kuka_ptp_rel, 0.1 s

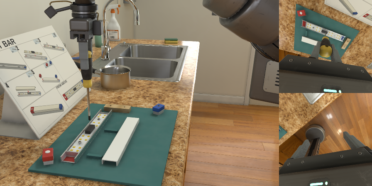R joints -20 137 38 119 -73 41 150, 409 -376 312, 0 0 -100, 0 -100 0, 110. L joints 128 33 -124 101 -73 28 1, 534 295 222, 2 1 -100, 48 -88 0, 31. Torso joints 779. Camera -13 859 427, 52 -78 -35, -83 -55 0

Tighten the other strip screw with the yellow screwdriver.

R: PTP_REL {A1 -0.11, A2 -0.05, A3 0.00, A4 0.08, A5 0.08, A6 -0.14, A7 0.09}
L: PTP_REL {A1 0.43, A2 0.45, A3 -0.95, A4 0.31, A5 0.31, A6 0.07, A7 10.75}
L: GRIP(0.0)
SET_torso({t1 1.0})
